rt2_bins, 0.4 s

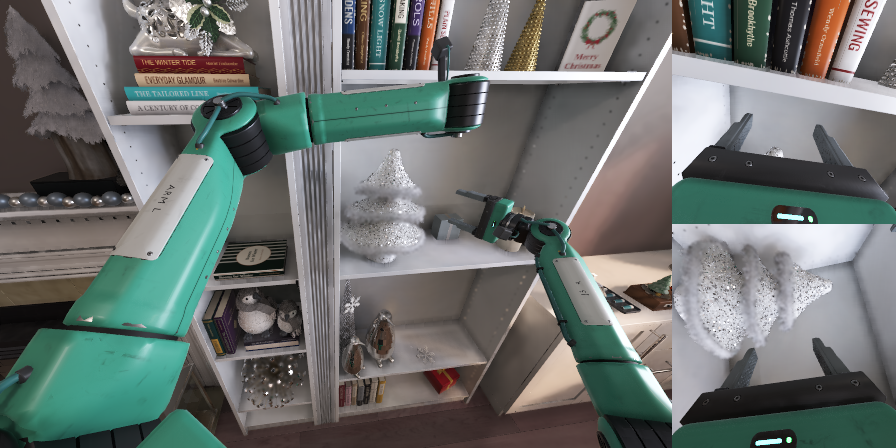R 840 30 1327, 38 93 1, 0 -1 100, 82. L 783 190 1588, 82 58 -5, 58 -82 0, 90. Camera 137 44 1616, 76 42 -49, 48 -88 0

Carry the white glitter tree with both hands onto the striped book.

0 129 128 95 128 128 128 65 128 128 95 128 128 128 47
